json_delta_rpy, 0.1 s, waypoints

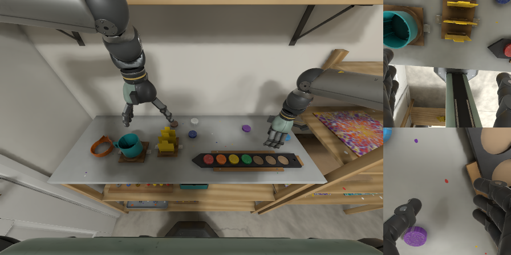R 531 -396 56, -1 1 -100, -94 35 1, 67, tips 0 -43 145, 23 41 147, 0 42 147, -23 42 147. L 462 150 256, 0 0 -100, 0 -100 0, 126, tips 0 76 145, 23 -74 147, 0 -74 147, -23 -74 147. Base. Camera 135 -1 568, 68 0 -74, 0 -100 0

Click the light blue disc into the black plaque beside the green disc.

{"right": {"position": {"x": 36.8, "y": -95.1, "z": -1.8}, "rotation": {"roll": -0.5, "pitch": -0.2, "yaw": -14.2}, "index": {"index_x": 0.0, "index_y": 0.3, "index_z": 0.4}, "middle": {"middle_x": 0.0, "middle_y": -0.8, "middle_z": 0.1}, "ring": {"ring_x": 0.0, "ring_y": 0.8, "ring_z": 0.5}}, "left": {"position": {"x": -1.1, "y": 0.5, "z": 0.1}, "rotation": {"roll": 0.0, "pitch": -0.1, "yaw": 0.0}}, "base": {"forward": 0.1, "left": 0.6, "turn_left": 0.0}}
